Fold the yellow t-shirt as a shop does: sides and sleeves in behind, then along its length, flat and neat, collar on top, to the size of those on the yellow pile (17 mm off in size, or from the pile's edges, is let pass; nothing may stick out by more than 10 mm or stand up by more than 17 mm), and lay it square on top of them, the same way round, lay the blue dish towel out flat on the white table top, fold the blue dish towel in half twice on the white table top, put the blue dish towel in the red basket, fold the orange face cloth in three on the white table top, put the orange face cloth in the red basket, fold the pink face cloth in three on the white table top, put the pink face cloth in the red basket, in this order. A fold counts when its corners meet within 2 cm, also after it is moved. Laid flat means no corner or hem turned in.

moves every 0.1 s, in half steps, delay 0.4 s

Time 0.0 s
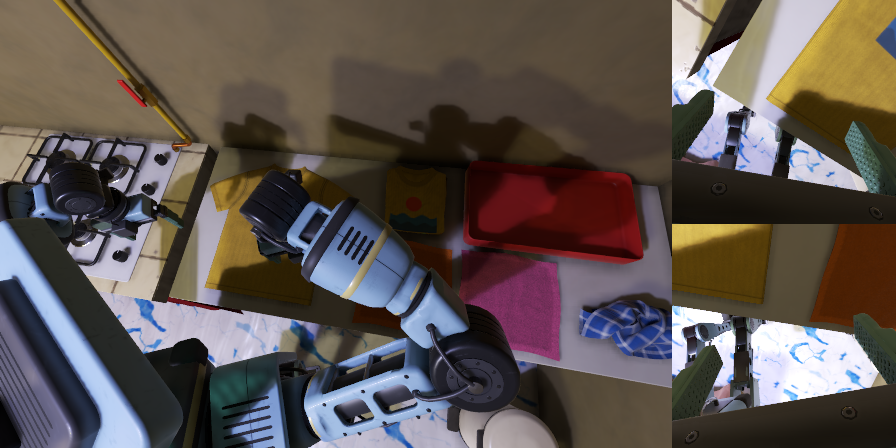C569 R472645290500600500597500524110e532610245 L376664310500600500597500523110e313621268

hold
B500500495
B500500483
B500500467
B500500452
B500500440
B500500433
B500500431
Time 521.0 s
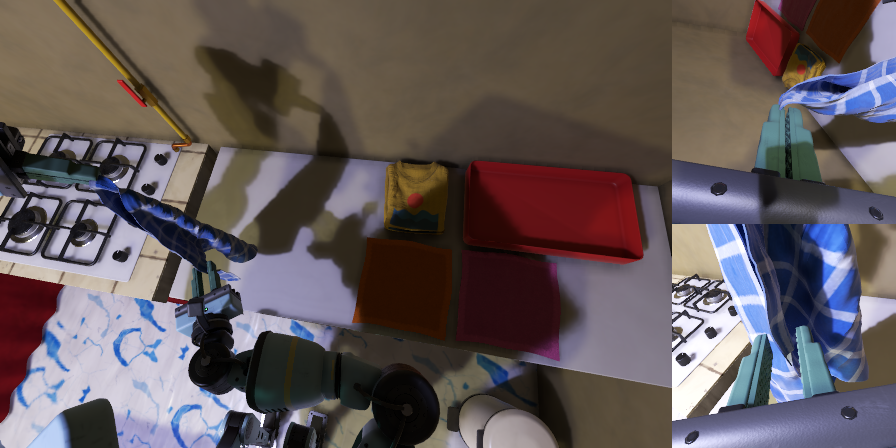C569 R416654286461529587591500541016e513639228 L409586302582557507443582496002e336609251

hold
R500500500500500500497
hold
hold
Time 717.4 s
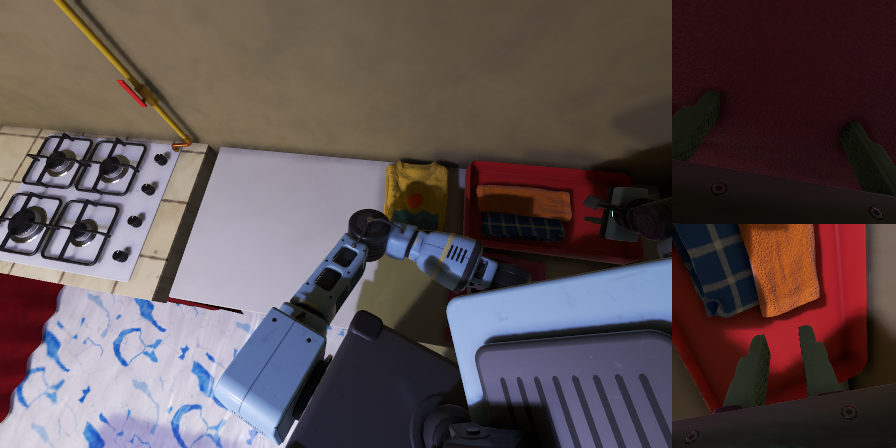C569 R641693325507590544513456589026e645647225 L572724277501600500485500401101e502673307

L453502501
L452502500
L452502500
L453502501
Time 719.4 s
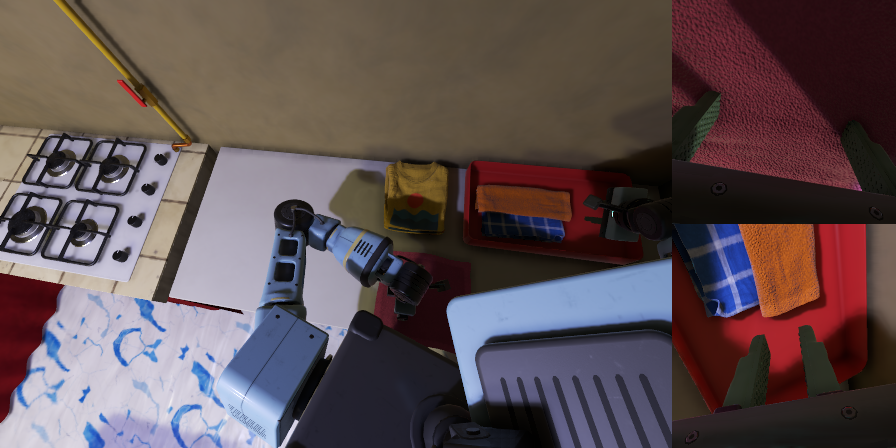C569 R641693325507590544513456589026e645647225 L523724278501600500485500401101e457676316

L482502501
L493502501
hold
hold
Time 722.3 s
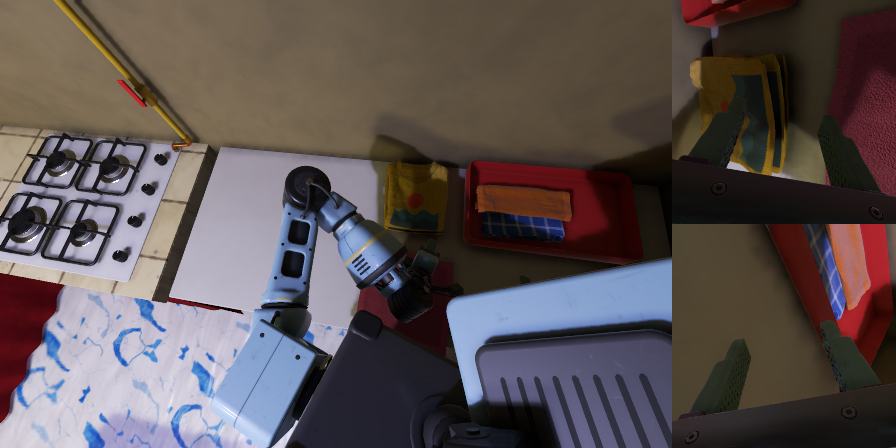C569 R591701278535567566532426559060e645663220 L541701304534568565468573440060e470649323

hold
B497499500
B489496500
B476492501
B463488501
B453484501
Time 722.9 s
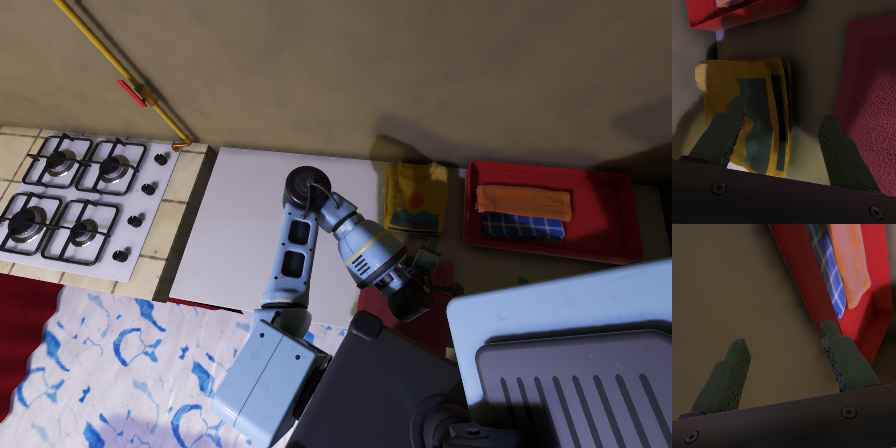C569 R591701278535567566531426559060e645663220 L541701305535567566468574441060e470649323

B446481500
B442480500
B440479501
B441480501
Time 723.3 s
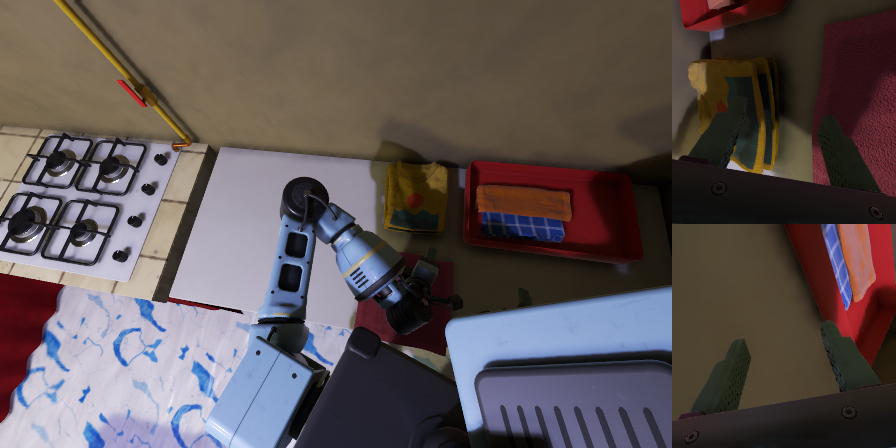C569 R589701269535567565531426559060e643663211 L539702296534567565468574441060e468649313

B446481501
B453484501
B462487501
B473491500
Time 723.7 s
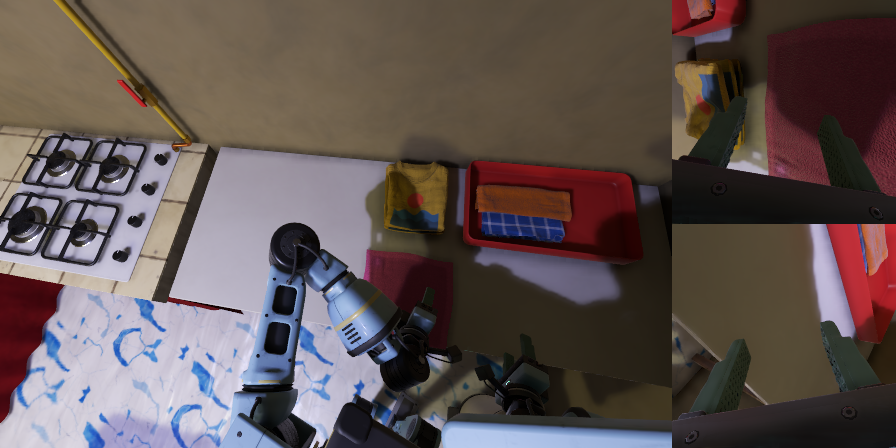C569 R585701243535567566531426559060e640663185 L535701270534567566468574441060e464649287

B486495500
B497499504
B501500516
B501500533
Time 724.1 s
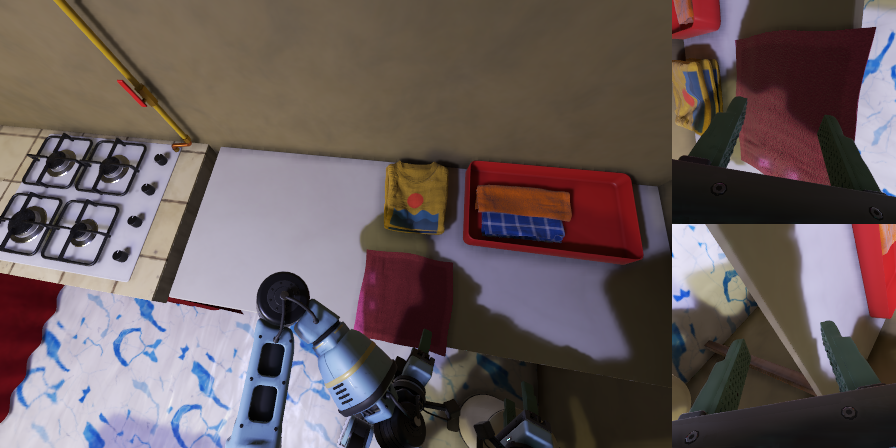C569 R581701221535567566531425559060e636663164 L531701247534567566468574441060e460649265

B500500549
B500500560
B499500566
B499500566
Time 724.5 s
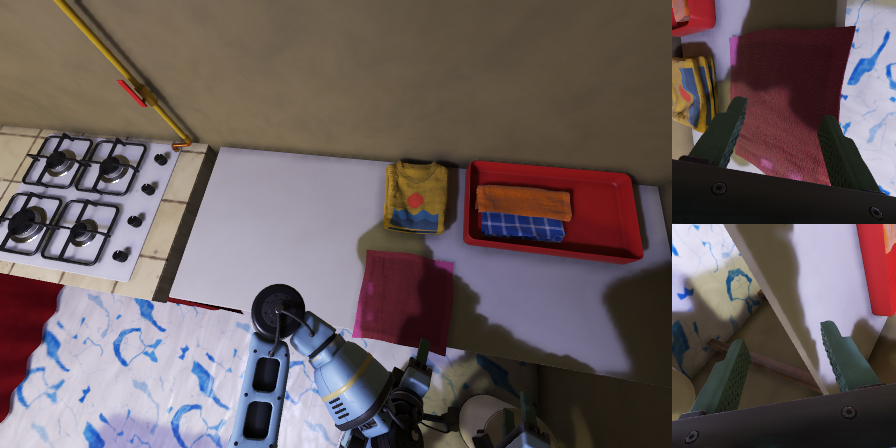C569 R579701219533567566530426560060e635663163 L529701245533567566469574440060e457649261

B500500560
B500500550
B500500535
B500500517
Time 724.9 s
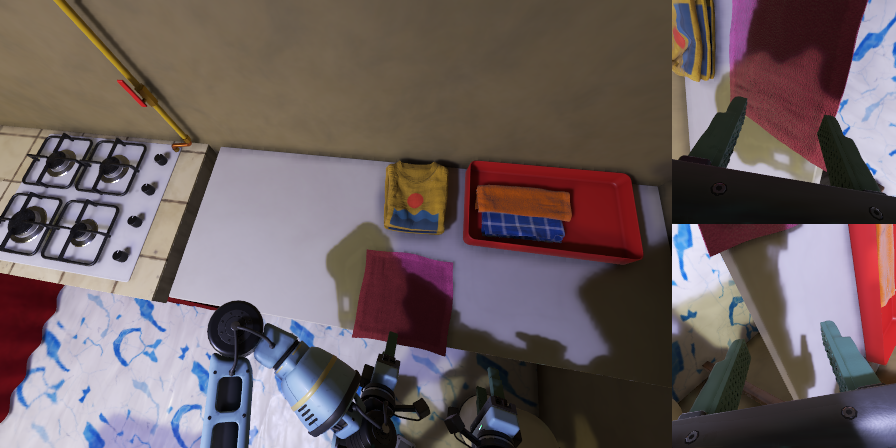C569 R566701229524567571521426563060e628663185 L513701247523567570478574437060e436649252

hold
hold
hold
hold
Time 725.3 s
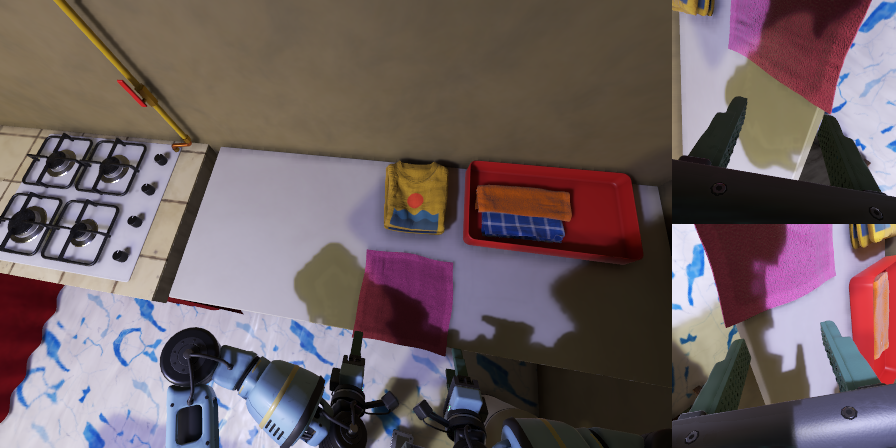C569 R548701239511567574510426566060e619663204 L493701248510567573490574434060e419649240

R500510500503500499500 L500510500503500499500
R499520497507500499500 L500520500507500499500
R497530497512500499500 L499528497512502499500
R497536497513502499500 L499534497514502498500
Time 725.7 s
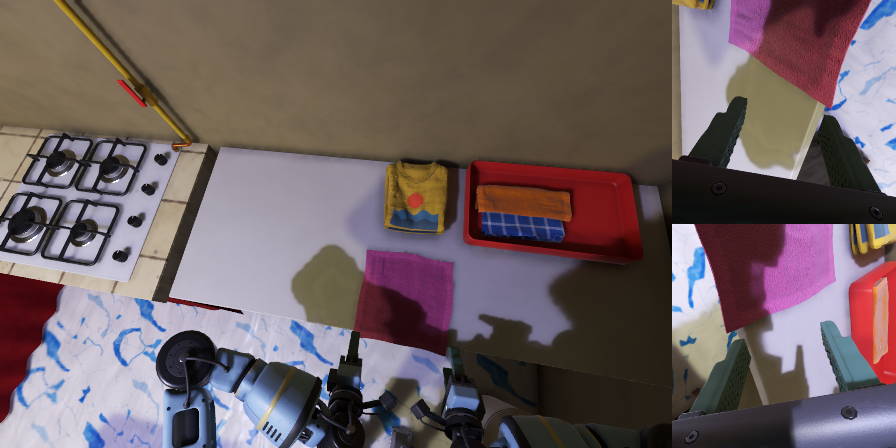C569 R548701240510567574509426566060e619663204 L492701248510567573490574434060e419649240

R497538497513502499500 L499538497514500498500
R497538497514500498500 L499540497514500498500
R499540497516500498500 L499538497517502497500
R501540498517500497500e489526495 L500538500517502497500e517530497
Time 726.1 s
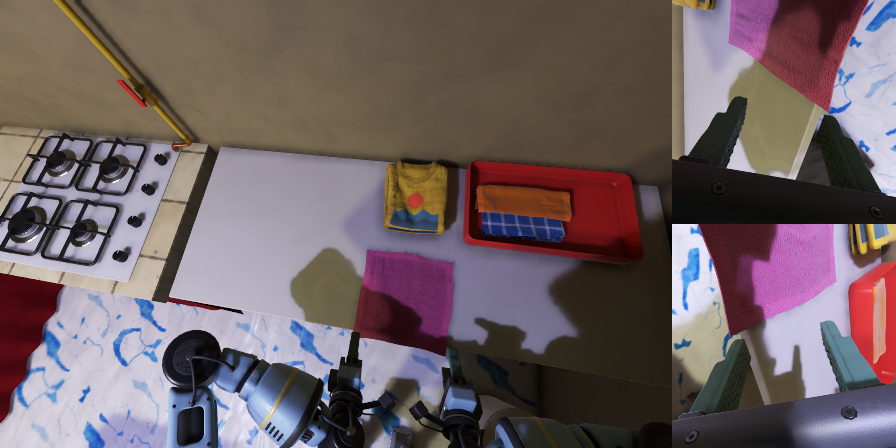C569 R548705239511563577508422562060e618666204 L492705247511564576490577437060e420652240

R500538500519500497500e486526498 L499538502519500497500e521530496
R499538502521500498500e485528495 L501538503521500496500
R500536504521500498500 L502536505521500496500e509546489
R501530512519500497500 L501530512519500497500e497550481
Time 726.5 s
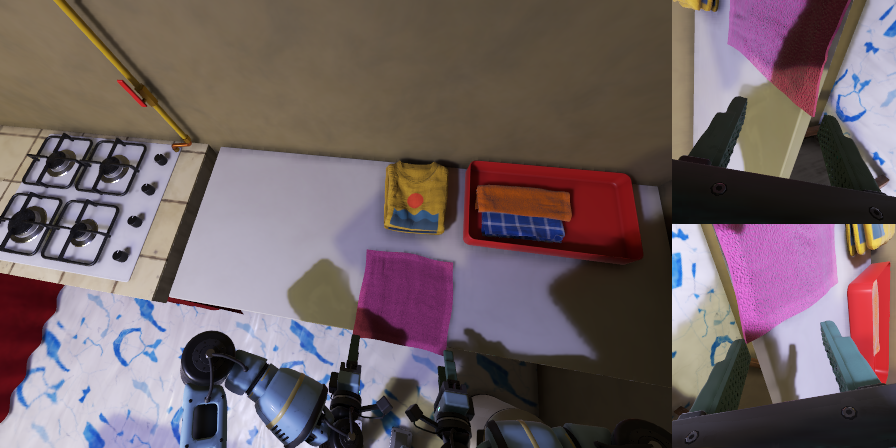C569 R547713239512554583508416553060e616673202 L492713247512554583492584446060e422660239

R503522523517500497500 L503522523517500497500e489542482
R505514533514500498500 L505514533514500498500e485530484
R504504530509500500500 L504504530509500500500e483516490
R504498521 L504498521e485506493
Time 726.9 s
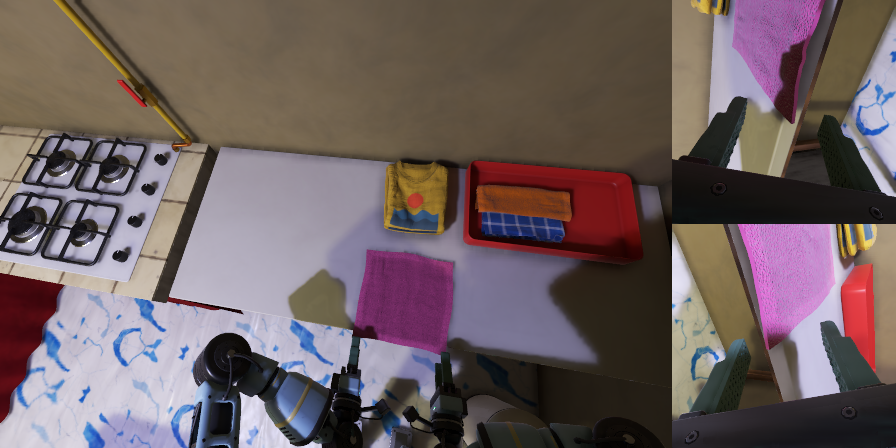C569 R547720239513543590506410542060e613679201 L492720248514542590494591458060e426668237

R501498512 Le490502498
L499500502
R500500500
hold
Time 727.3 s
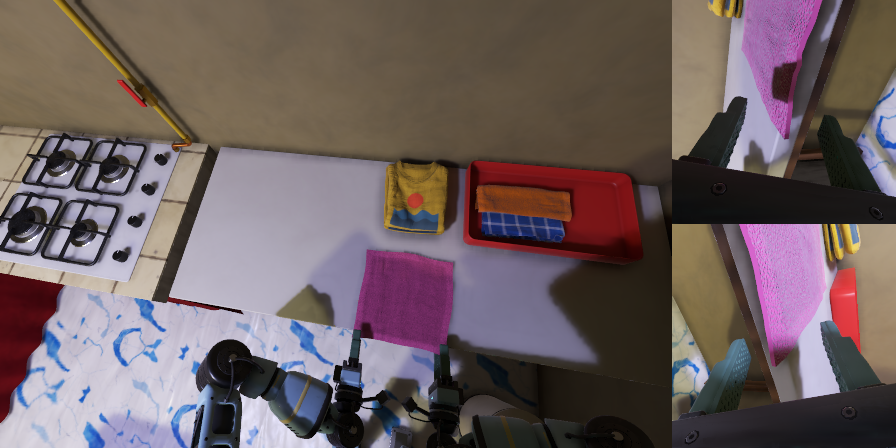C569 R548725245514531594505405531060e612680201 L493725254514531594495595469060e423675234

R500500500500500500494 L500500500500500500494
R500500500
R500498500500500500494 L500498500500500500494e490508493
Le487512490
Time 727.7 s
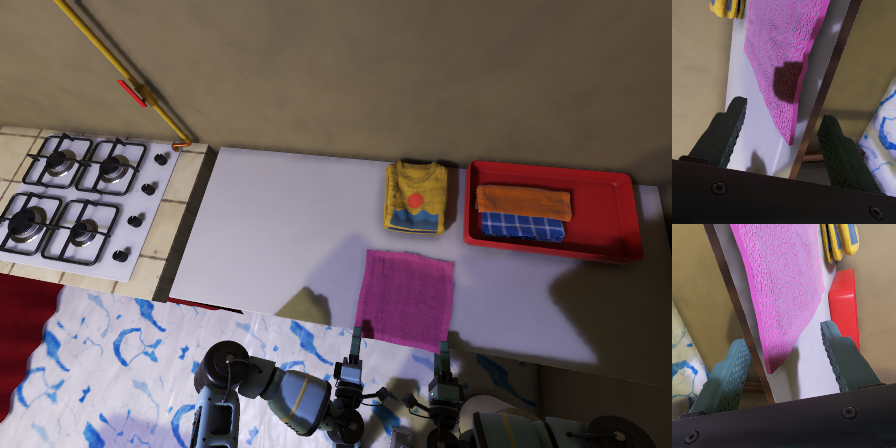C569 R548724247514531594505405530060e612680202 L493724255514531594495595469060e422676234

R500498500500500500494 L500498500500500500494e489512491
R501498498 L502496501e493506497
R501498498500500500494 L500498500500500500494
R500496500 L498498499
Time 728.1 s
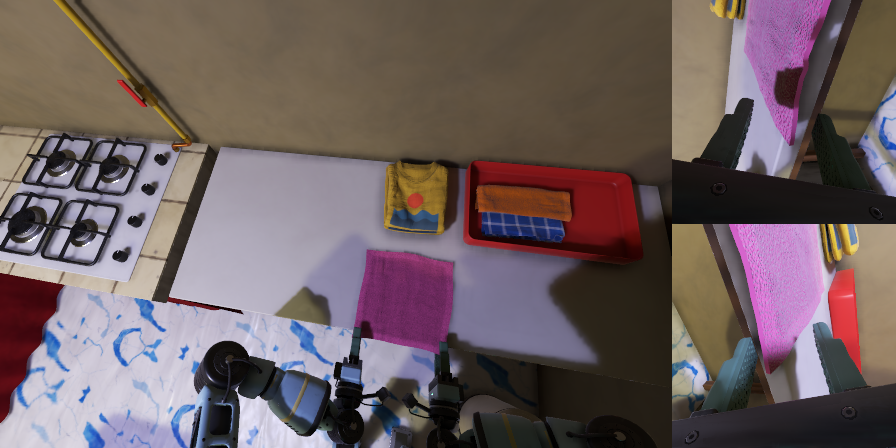C569 R548724247514531594505405530048e612680202 L493724255514531594495595469050e422676233

R500496500500500500494 L498498499500500500494
R500498500 L500498500
R500498500500500500494 L500498500500500500494
L501496498
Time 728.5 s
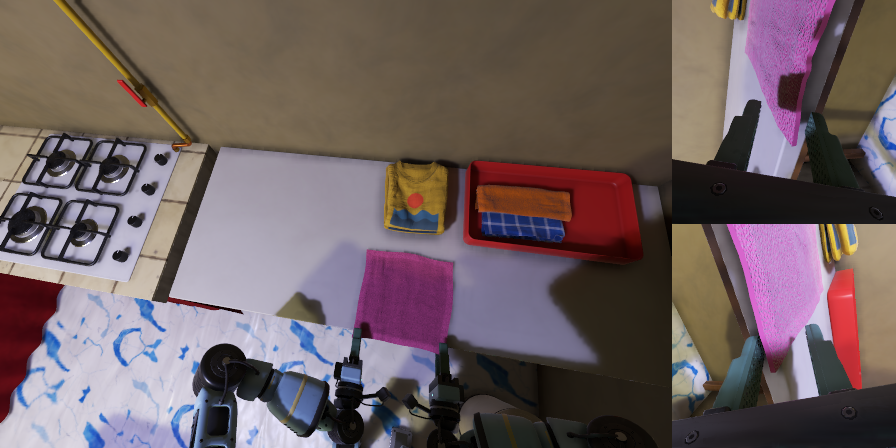C569 R548724246514531594505405531036e612680202 L493724255514531594495595469038e420678232

R500498500500500500494 L500498500500500500494
hold
R500498500500500500494 L500500500500500500494
hold
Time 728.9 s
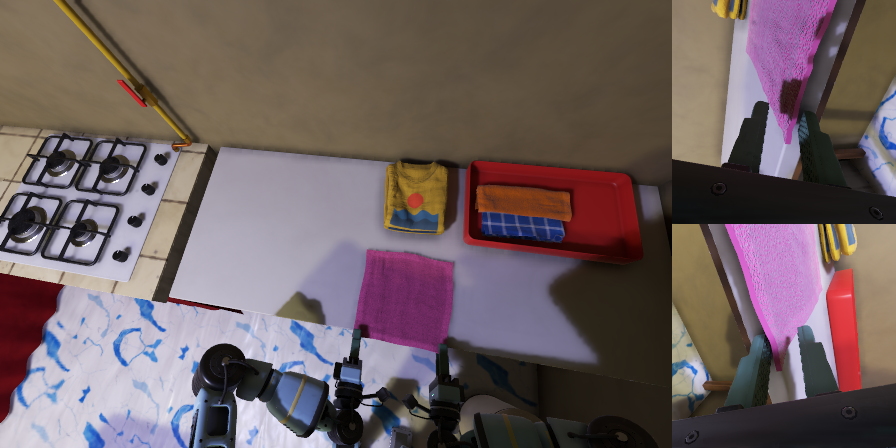C569 R548723246514531594505405531024e612679202 L493723255514531594495595469027e420678232

R500500500500500500496 L500500500500500500495
hold
R500500500500500500497 L500500500500500500497
R500500500
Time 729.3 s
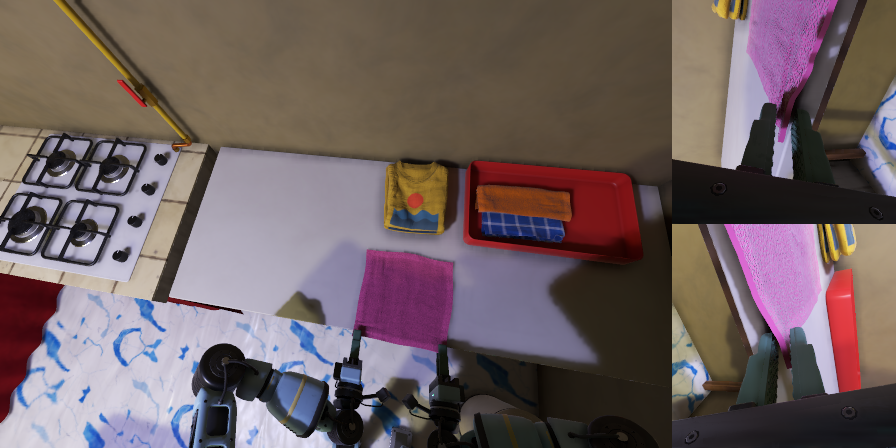C569 R548723246514531594505405531012e612679202 L493723255514531594495595469014e420678232

L500500500500500500497
hold
hold
R500500500500500500504 L500500500500500500504
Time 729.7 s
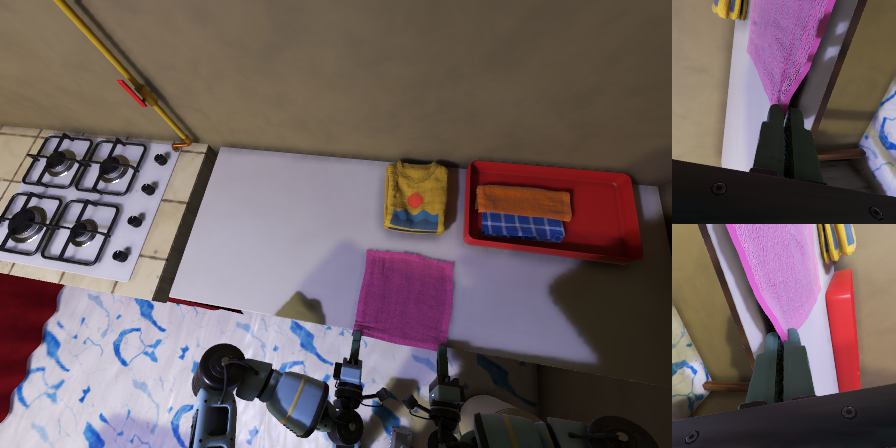C569 R548723246514531594505405531003e612679202 L493723255514531594495595469003e420678232

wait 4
R500496500494500499500 L500496500493500501500
R500492500485500500500 L499490497486500502500
R499486497477500503500 L499484497479500504500
R500484496472500505500 L500484496472500503500
R500482496470500504500 L500482496470500504500
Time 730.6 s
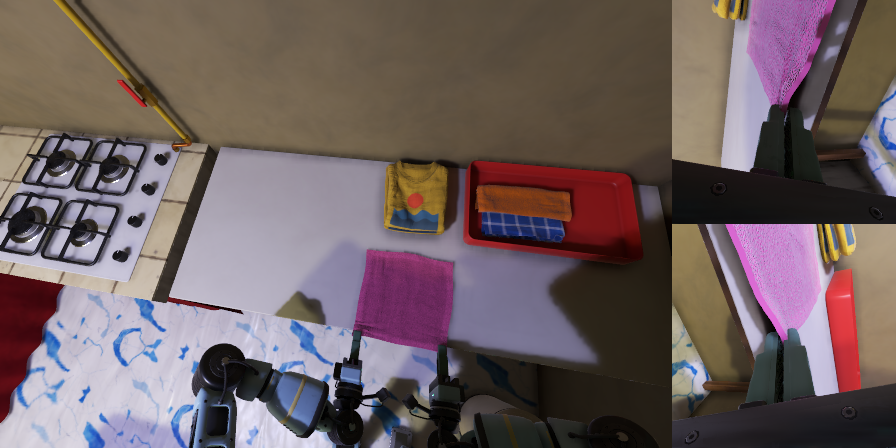C569 R548723246514531594505405531003e612679202 L493723255514531594495595469003e420678232

R500482496470500504500e512466508 L499482493469500506500e489466510
R498482495470500504500 L498482495470500504500e489464510
R501482494470500504500 L498482495470500504500
R501482494470500504500 L499482493469500506500
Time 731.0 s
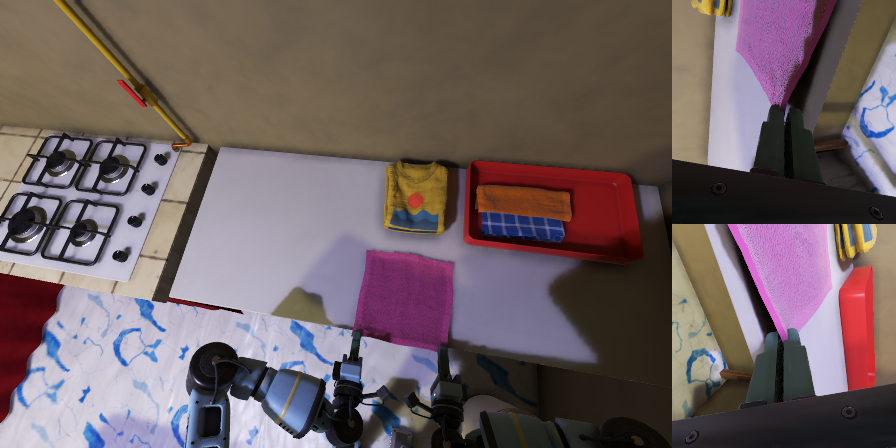C569 R548720246513545588507411545003e615675202 L493720254513545588493589456003e417674233

R499482493470500504500 L501482492469500506500
R500484491470500504500 L499484493470500504500
R500484491470500504500 L497484492470498504500
R500484491469500506500 L498484490470500504500
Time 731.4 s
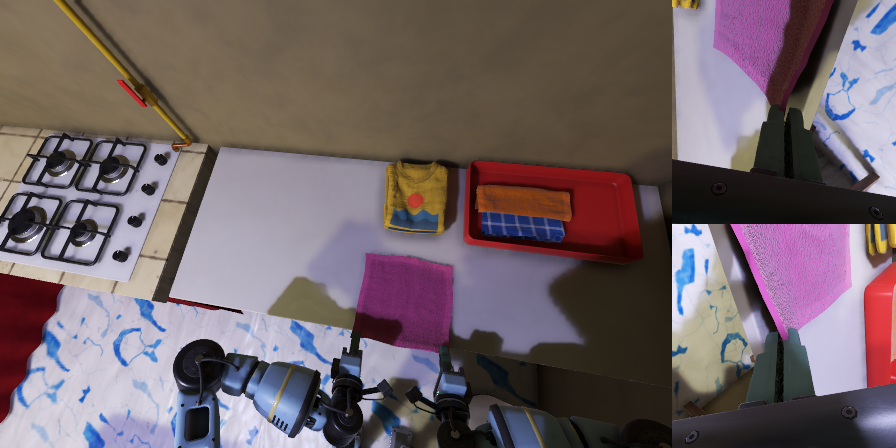C569 R548717245512562578509421561003e618669203 L492717253512562578491579439003e414667235

R500486491468500503500 L499484488470500504500
R499486488468500503500 L499486488469500506500
R498486486470500504500e499476506 L499486488469500506500
R498488486470500504500 L498486486470500504500
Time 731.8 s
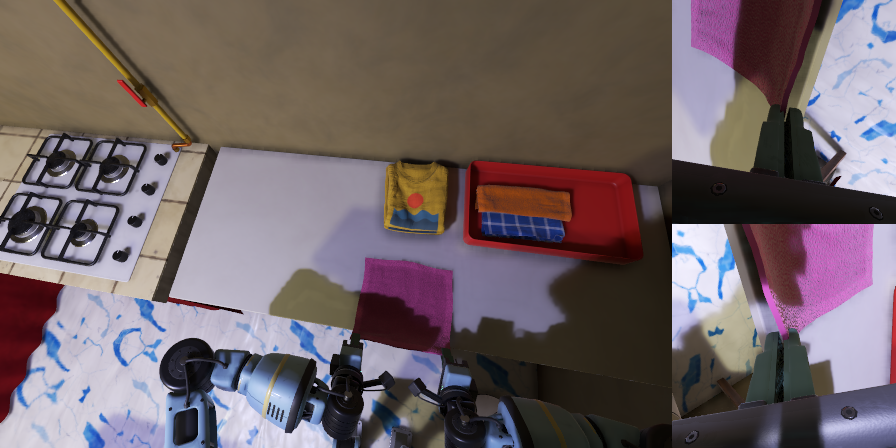C569 R548712243509580560511439579003e619663204 L492712251509580560488560421003e413662236

R498490484470500504500 L498488484468500503500
R498490484470500504500 L497490483469498506500e506484505
R498490484470500504500 L498490484469500506500
R498490484469500506500 L498488484470500504500
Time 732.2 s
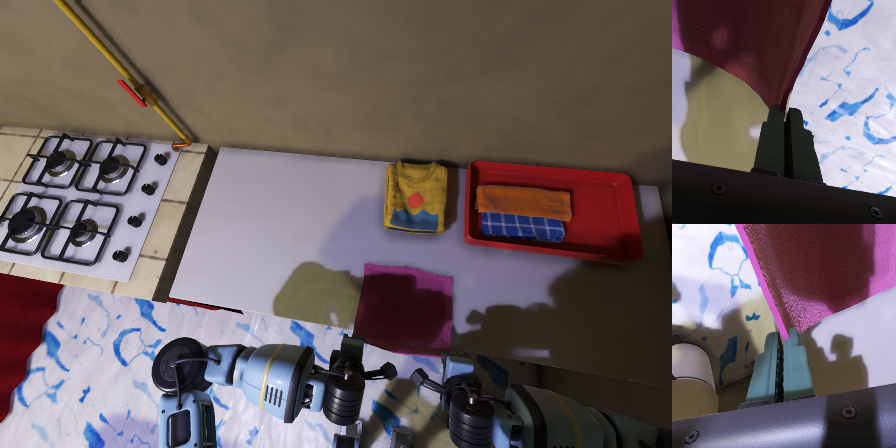C569 R548709240506591540513459590003e620658205 L492709249506591540486541410003e412657236

R497490483470500504500 L497490481470500504500
R498490486475500502500 L498492486477500503500
R498494490484500502500 L498494490484500502500
R500498496
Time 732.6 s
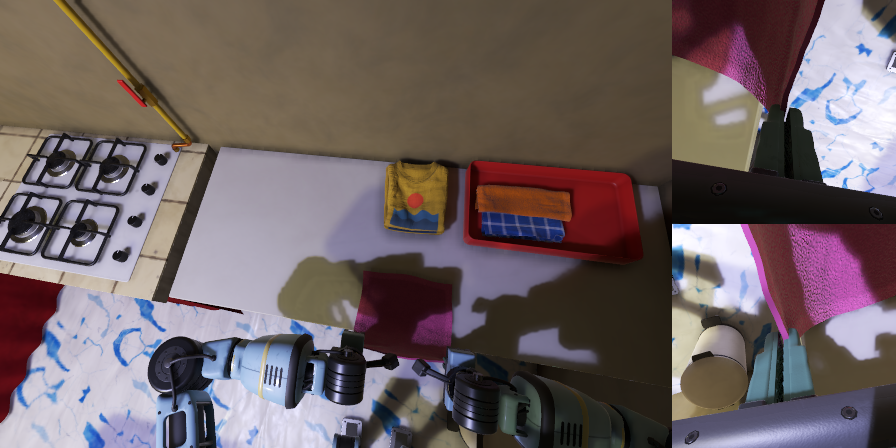C569 R547707237503598522514478597003e619656206 L491707245503598521485522403003e413654237

R501500498497500501500 L501500498497500501500
hold
L500500500
hold
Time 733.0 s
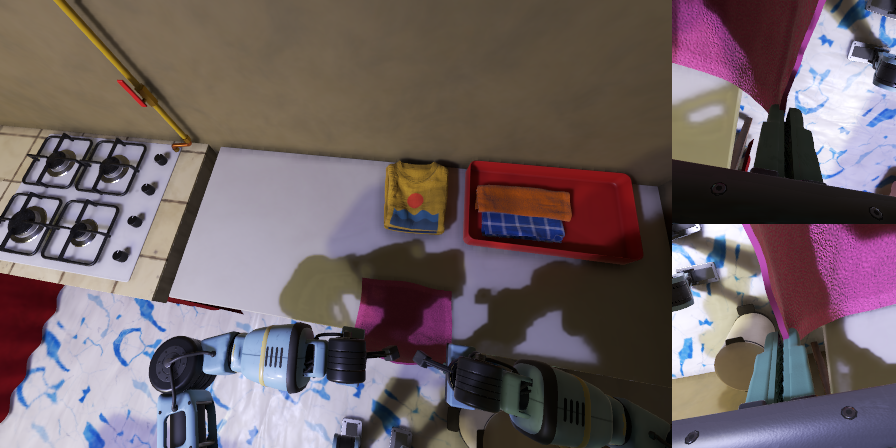C569 R546704234500600501514499599003e618655207 L491704242501600501485501401003e414654238

hold
R500506504496500500500 L500504504496500500500
R502510510491500500500 L502510510490500502500
R503516512487500501500 L502516514488500503500
R503520517484500502500 L503518519486500502500
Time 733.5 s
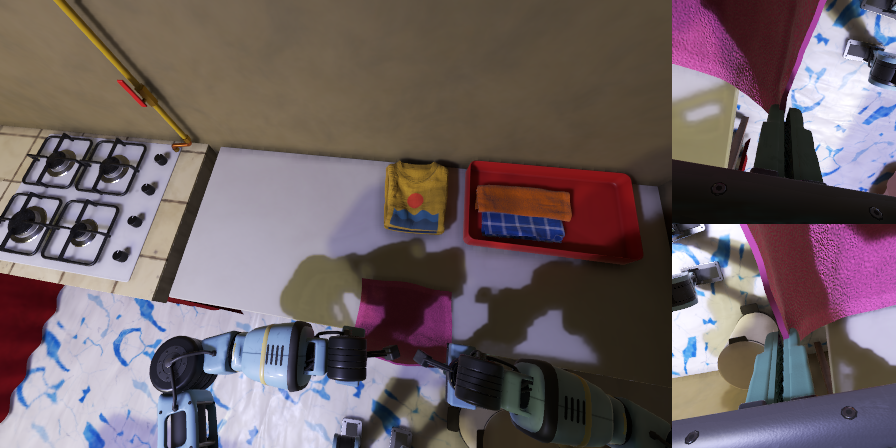C569 R546704234500600500514500599003e618655207 L491704242500600500485500401003e414654238

R504520520483500503500 L504516521484500502500
R504516520483500503500 L505514522481500503500
R505514522483502503500 L505514522481500503500
R505512522482500501500 L505512524483500503500
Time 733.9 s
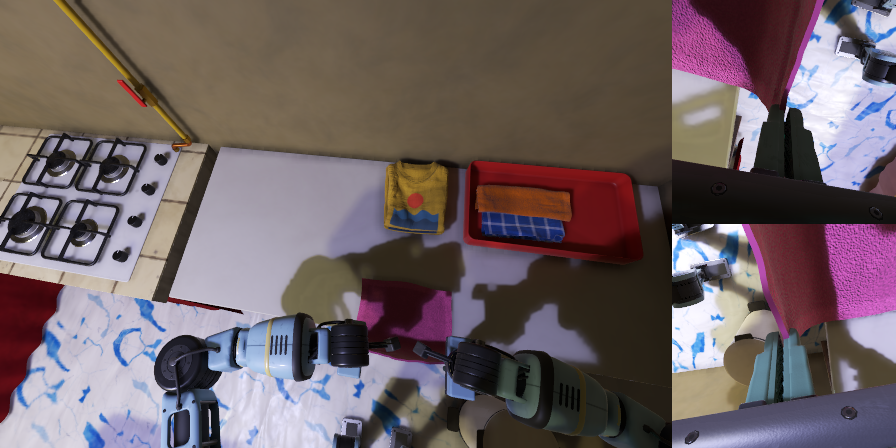C569 R547707236499600493514507599003e617656207 L491707244499600493485493401003e416655238

R504510521482500501500 L504510526483500503500
R504510521481500503500 L505510524483500503500
R505512522483500503500 L505510524483500503500
R505512522484500502500 L505512524483500503500
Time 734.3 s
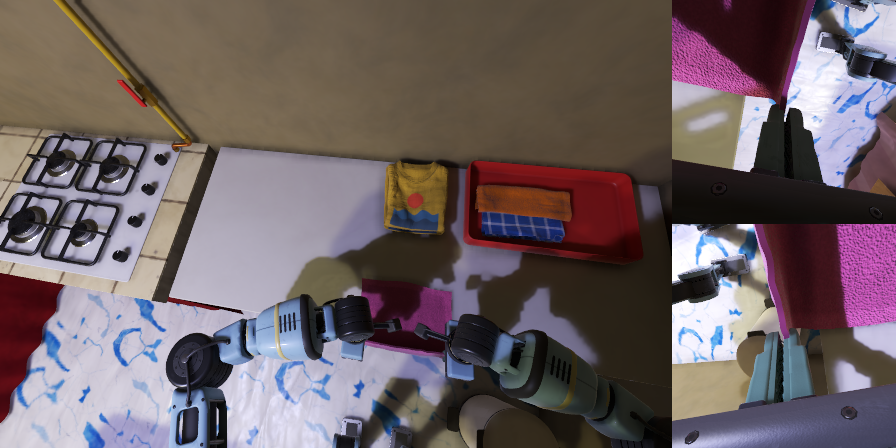C569 R548710240497598482515519597003e614659209 L492710248497598481485481403003e420658239

R504512521482500501500 L505512522482498501500
R504514521481500503500 L504514521482498501500
R504514520483500503500 L504516521483500503500
R507516519484500502500 L504518520483502503500
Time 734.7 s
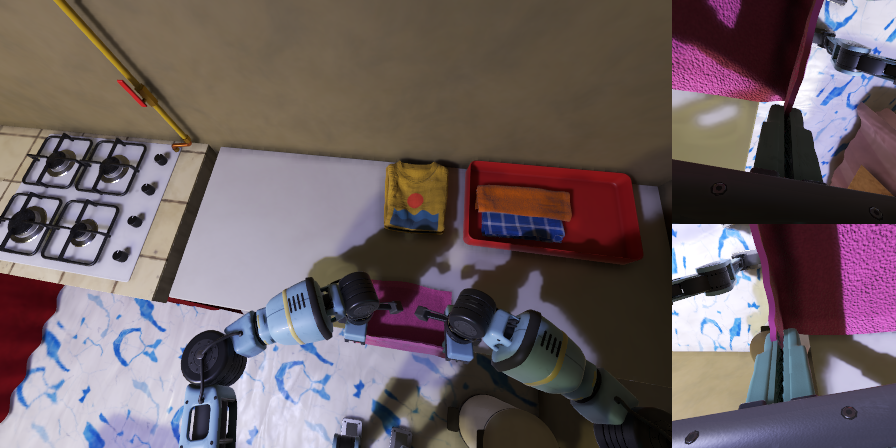C569 R549713245495594467514533593003e610660212 L493712254495594467486467407003e426659240

R505518518484500502500 L506518520486500502500
R503518517484500502500 L504518521486500502500
R503518519487500501500 L504518521488500503500
R505518518491500500500 L504518520490500502500
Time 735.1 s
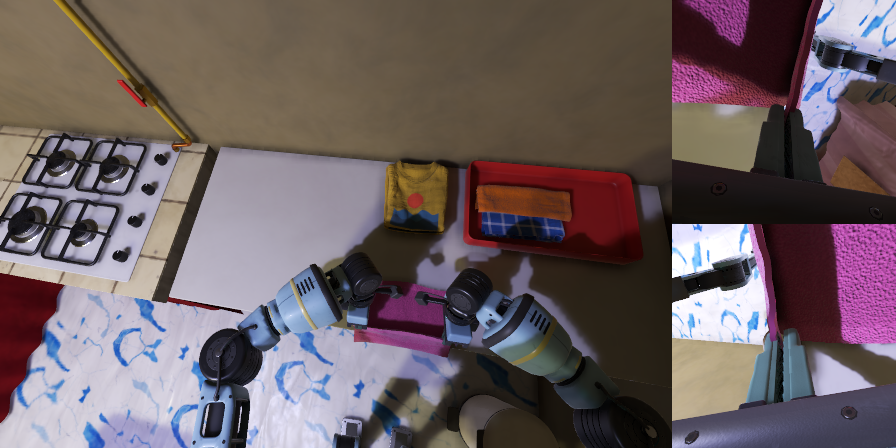C569 R550715250493589455513545588003e603662215 L494715259493589455487454412003e433661241

R505514513493500501500 L502516514493500501500
R503510508 L502512510
R500506504 L500506504499500502500
hold
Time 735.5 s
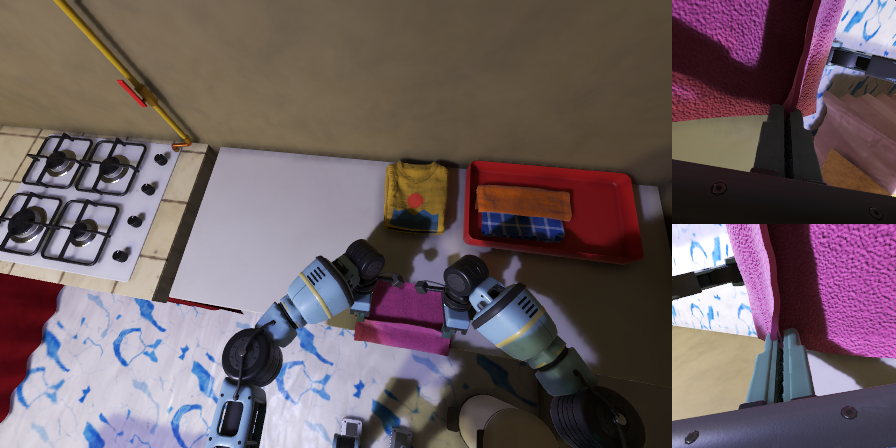C569 R551719254492583446512555583003e595664218 L496719264492584446487445417003e444663241

L500500500
R500500500498500499500
hold
L500500500498500499500
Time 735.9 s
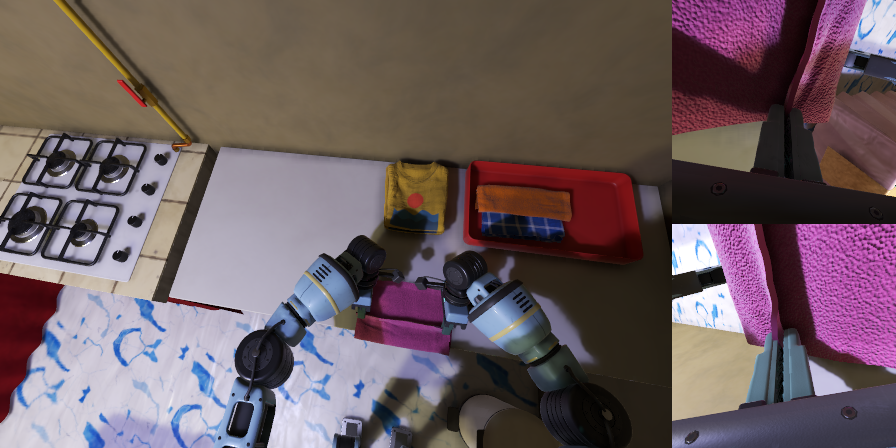C569 R551721255491582444512557581003e591665219 L496721265492582444488443419003e450664240

R500498500
hold
hold
hold
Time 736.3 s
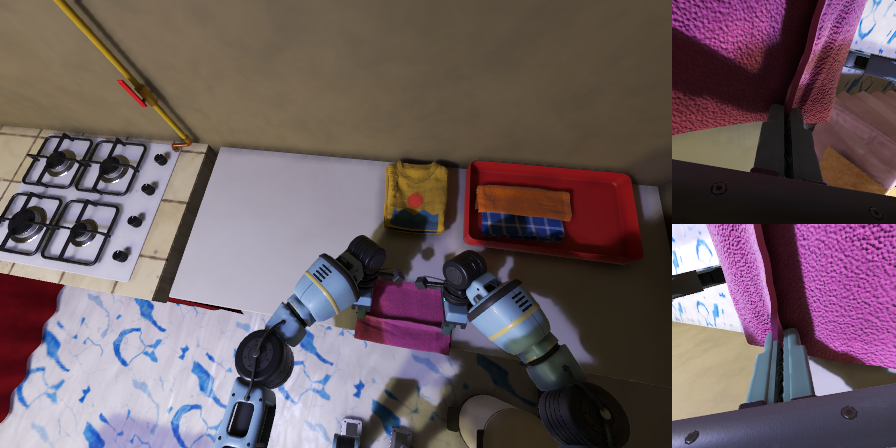C569 R551721256492582443512557581003e591665219 L496721265491582444488443419003e450664240

R500500500500500500519 L500500500500500500519
hold
hold
hold
hold
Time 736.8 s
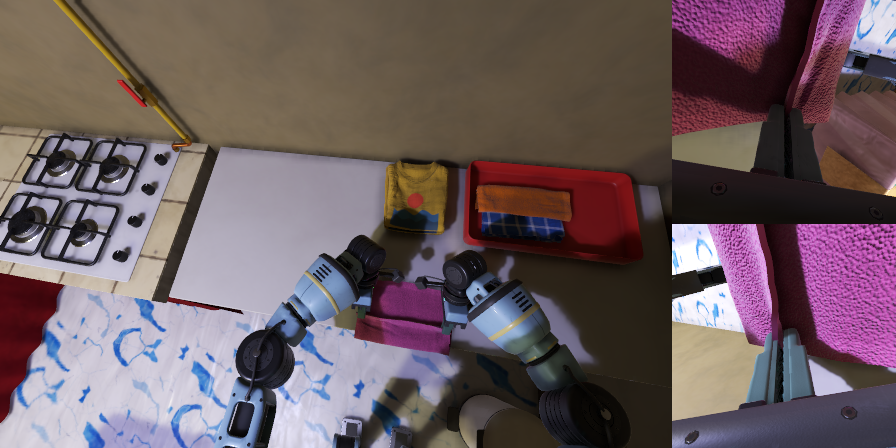C569 R551721256492582443512557581003e591665219 L496721265492582443488443419003e450664240

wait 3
R501494507502500501500 L501494507502500501500
R502488514 L501486512504500500500
R503478519507500499500 L503478519507500499500
R502472521512500499500e509474504 L502472521510500498500
R503468519519500497500 L503468517519500497500e472472509
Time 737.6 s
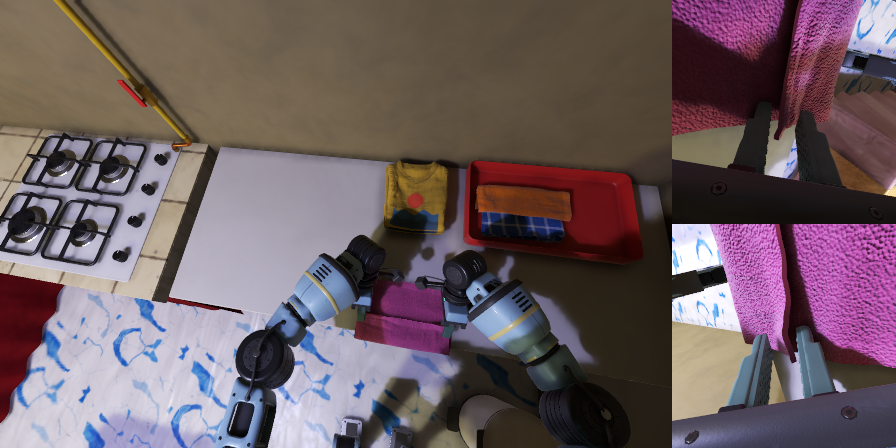C569 R551721256492582443512557581022e591665219 L496721265492582443488443419022e450664240

R503470512526500496500 L501470512528500497500e449470510
R503470508533500495500 L501470507530500496500
R500472504533500495500 L500472504531500494500
R499478502525500498500 L501478503524500495500
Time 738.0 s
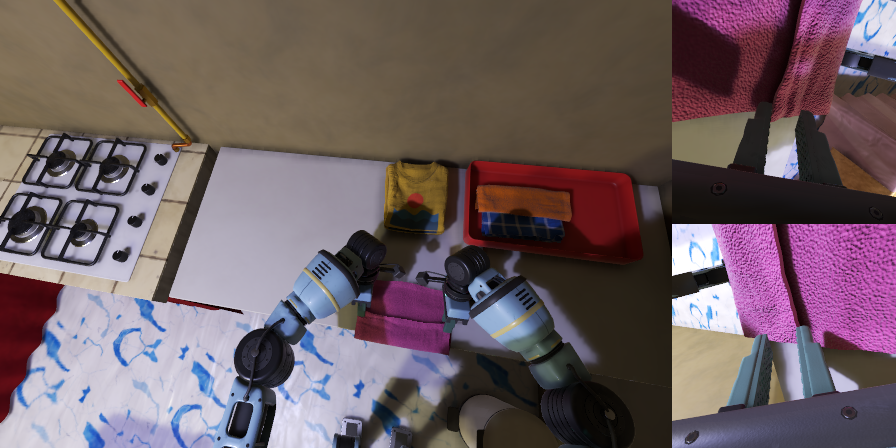C569 R552717259492585447512553584022e591661220 L497717269492585447487447416022e450661241

R499484502516500498500 L502486501517500497500
R502492501507500499500 L502492501
L500496500503500499500
hold
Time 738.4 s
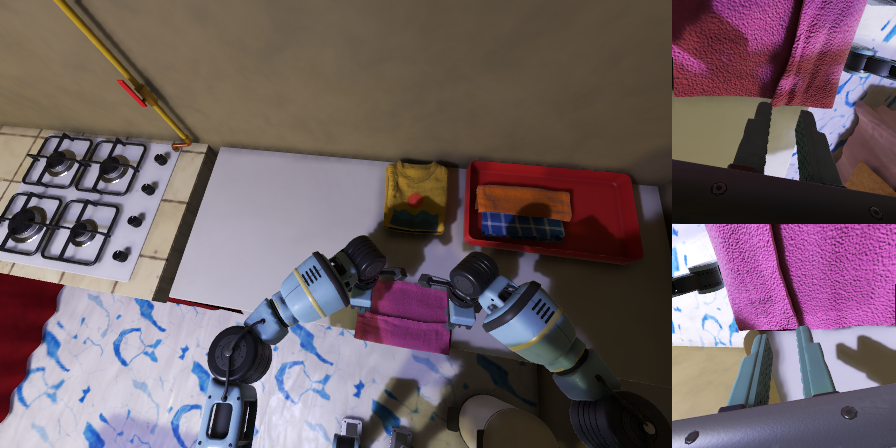C569 R552711261495594467514533593022e600656218 L497710271495594467486466407022e439655242

R500502500500500500500
R500500500502500501533 L500500500500500500533
R499498497507500499500 L499500497507500499500
R499498493514500498500 L498498490516500498500
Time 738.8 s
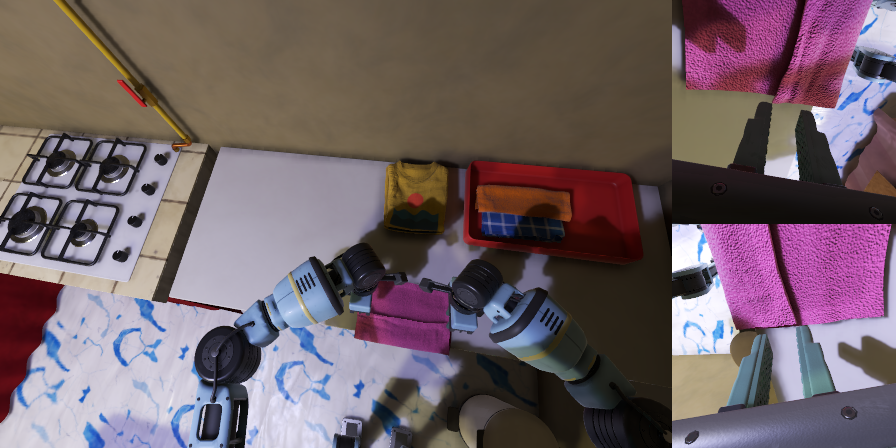C569 R552708261496597474514526596022e603655216 L497708271496597475486474404022e435654242

R498496486524500495500 L496496485523500497500
R497492483530500496500 L497494481530500496500
R497490483533500495500 L498492479533500495500
R497492483535500496500e536488479 L496492479533500495500
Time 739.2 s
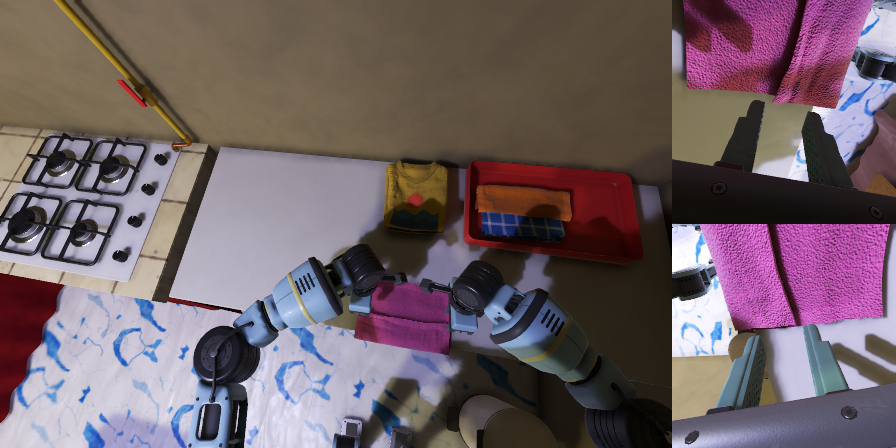C569 R552708261496597477514524596040e604655216 L497708271497597477485476404040e434654242

R496494480535500496500 L496494480533500495500
R496494480533500495500 L496496479533500495500e468492492
R496498480532500497500 L496498479533500495500e475494493
R496500480532500497500 L496500479533502495500e475496493
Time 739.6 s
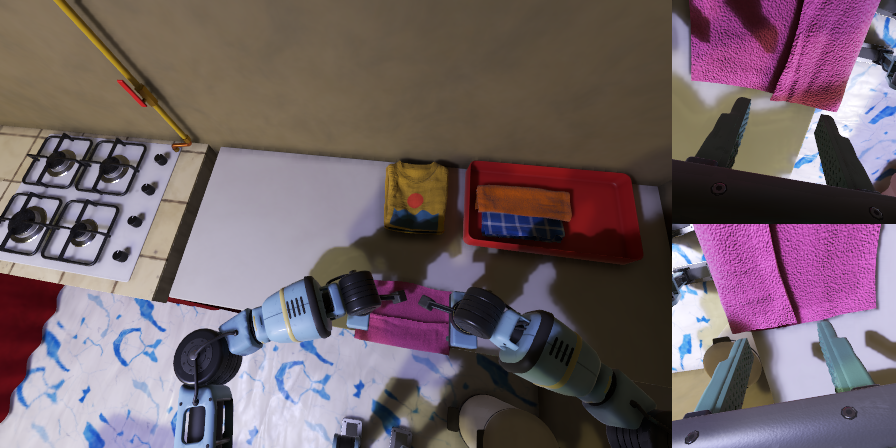C569 R552707258500600497515503599055e612654212 L496707267499600498485497401055e425653241

R496504479533500495500 L497504477531502494500
R496504479533500495500 L497504477533500495500
R495508476533500495500 L495508476533500495500
R496510474533500495500 L495510476533500495500
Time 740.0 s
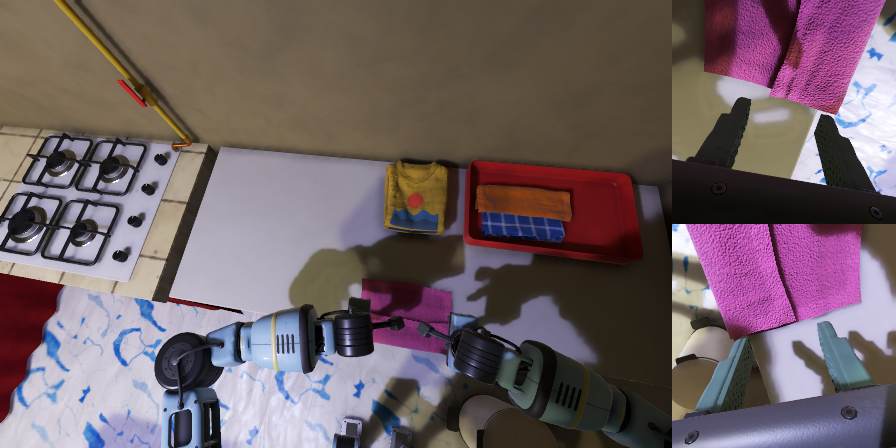C569 R551706254503598520515480597055e618653208 L495706263503598520486520403055e417651239

R495512476533500495500 L495514476532500497500
R497514477533500495500 L498514475533500495500
R497516477533500495500 L497516477533500495500
R495518478532500497500 L496520479533500495500
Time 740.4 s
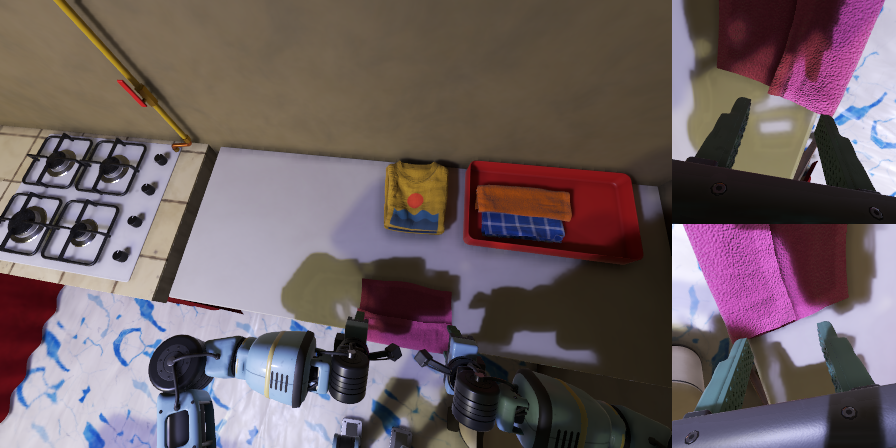C569 R550707249507588546513453587055e620656205 L495707257507589546487547413055e414653238

R496522480533500495500e485534500 L498524479533500495500e519534497
R497526483533500495500 L499526482533500495500
R498530486533500495500 L498530486535500496500
R499534488535500496500 L499536488535500496500
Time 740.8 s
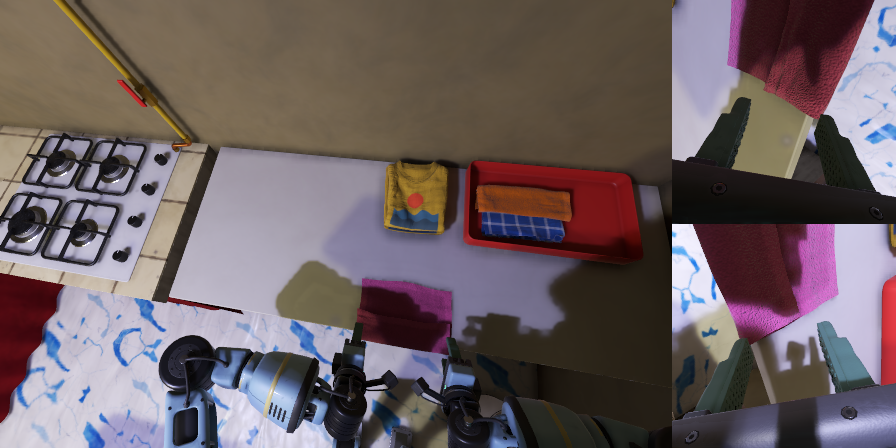C569 R549710244510574566511433573055e620662204 L494710252510574566489567426055e415659237

R498536495535500496500 L500536496533500495500
R498536499532500497500 L502534501533502495500
R499528506526500496500e490542484 L502528505526502496500e507542484
R501520507519500497500e497534483 L501520507517500497500e498536484
